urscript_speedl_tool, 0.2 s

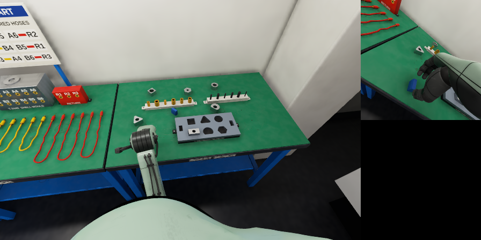R -161 702 416, 0 100 0, -16 0 99, 45, tips 20 24 149, 31 88 150, 8 89 150, -13 48 80. Base. Camera 772, 0 77 63, 100 0 0

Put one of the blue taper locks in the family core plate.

speedl(in_tool([0.000, 0.002, 0.013, 0.00, 0.00, 0.00]), a=5)
rq_move(155)
set_thumb([0.000, 0.000, 0.000])
set_index([0.000, 0.000, 0.000])
set_middle([0.000, 0.000, 0.000])
set_ring([0.000, 0.000, 0.000])
set_base([0.000, 0.000, 0.00])
